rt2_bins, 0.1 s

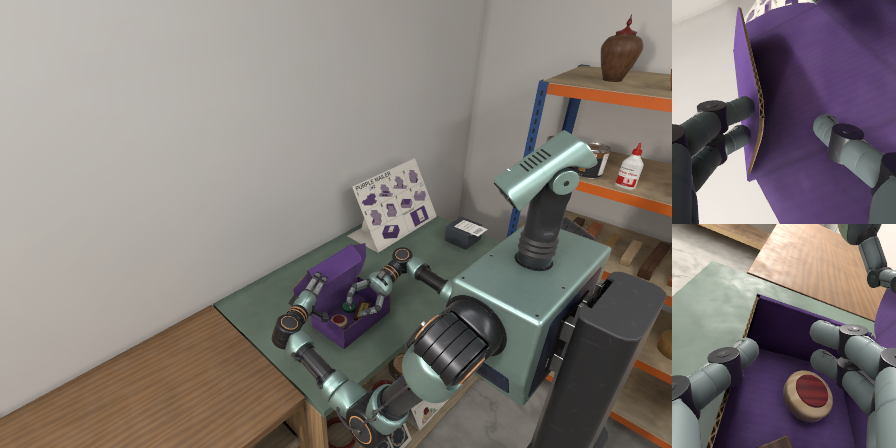R 534 16 97, 0 95 -30, 91 12 39, 36, tips 0 -27 146, 12 26 147, -12 27 147. L 631 94 178, 49 -87 -10, 31 28 -91, 42, tips 0 30 146, 12 -28 147, -12 -31 147. Base. Camera -185 707 1008, 65 -56 -51, -67 -74 -4

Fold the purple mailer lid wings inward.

0 130 123 134 130 130 126 164 128 128 128 128 128 128 128 128 128 126 147 128 117 146 129 205 128 125 127 128 130 127 128 130 128 128 128 128
